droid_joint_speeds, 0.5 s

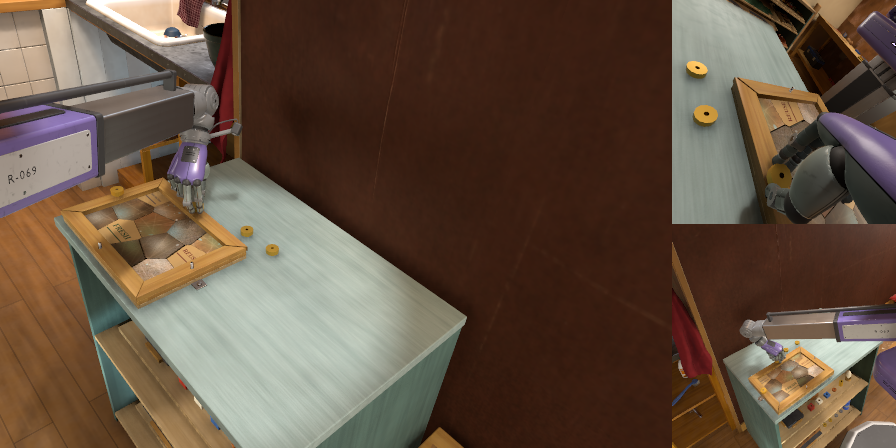R joints -46 78 283 -7 -114 169, 522 435 51, 0 0 -100, -55 -83 0, 20, tips 15 29 122, 23 63 123, 6 65 123, -8 29 64, -17 31 57. Torso joints 696. Base. Camera 252 -518 719, 46 67 -58, 86 -50 10

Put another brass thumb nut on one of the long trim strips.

[-0.05, -0.01, -0.013, -0.15, 0.04, -0.25, 0.76, -0.001, -0.025, 0.007, 0.002, 0.014, 0.002, 0.000, 0.017, 0.004, 0.000, -0.001, 0.002, 0.000, 0.000, 0.000, 0.000, 0.000, 0.000, 0.000]
